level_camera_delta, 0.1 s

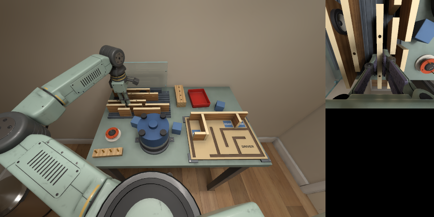R -192 482 475, 0 100 0, 2 0 -100, 11. Base. Head -14 49. Camera 543, 0 75 66, 100 0 0

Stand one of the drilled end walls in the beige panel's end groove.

R500485500500500500489 B500500500 E500500
